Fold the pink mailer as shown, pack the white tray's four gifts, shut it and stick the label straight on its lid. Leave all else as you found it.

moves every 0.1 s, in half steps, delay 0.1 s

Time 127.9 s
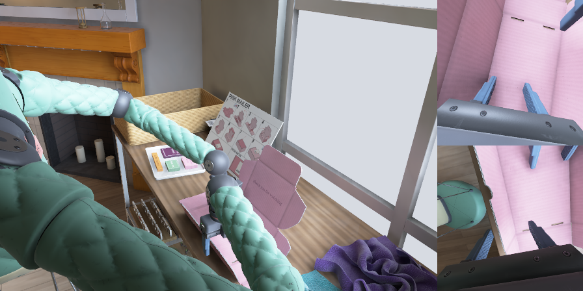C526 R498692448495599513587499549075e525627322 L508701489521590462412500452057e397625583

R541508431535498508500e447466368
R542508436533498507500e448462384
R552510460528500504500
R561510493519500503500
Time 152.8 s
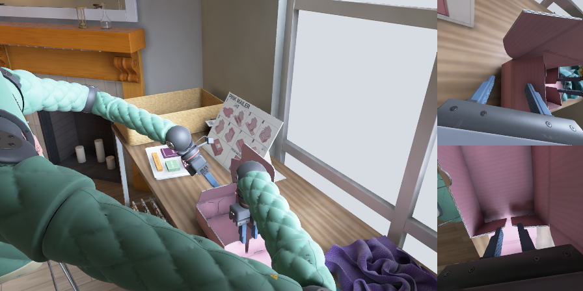C526 R520686454500600500588500548031e531618329 L497677508559578482521463409064e364624593

L526540466505496503500
L524544477511492504495
L519546490515490506500
L512548500517490507480
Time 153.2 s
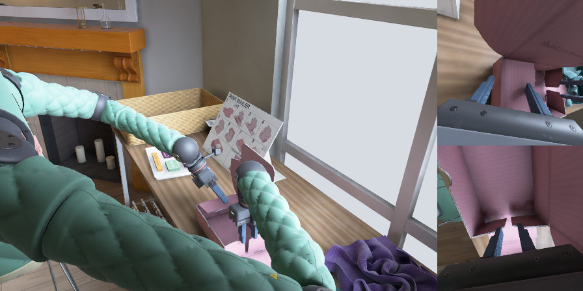C526 R520686454500600500588500548031e531618329 L503685502558580486524467409065e374631588

L507542508522488510500e544516479
L502540508523486513493e549514477
L502528508523484513500e548512479
L501522507520486509490e541512479
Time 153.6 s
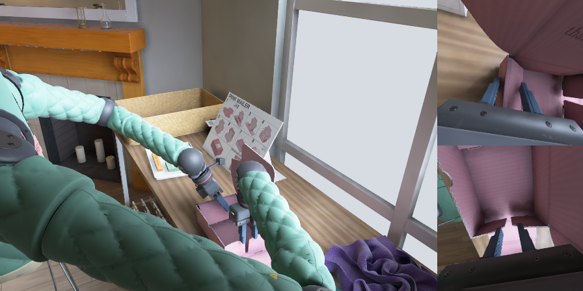C526 R520686454500600500588499548031e531618329 L505693503553585503533482407040e382634584

L499514506520488509494
L498514503518488508490
L497508505512492507487
L495502509505496503473
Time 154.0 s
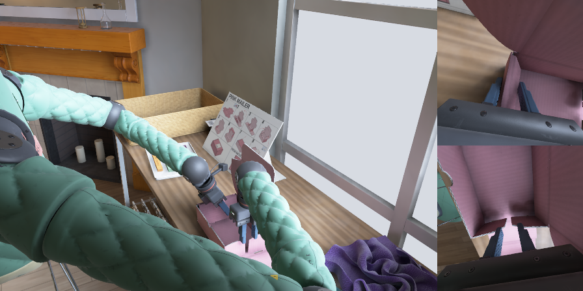C526 R520687454500600500588500548031e531618329 L505697504546586520543498410034e390637581

L495498509
L494500510500500500490
L495500509502500501490
L497502505503500502493
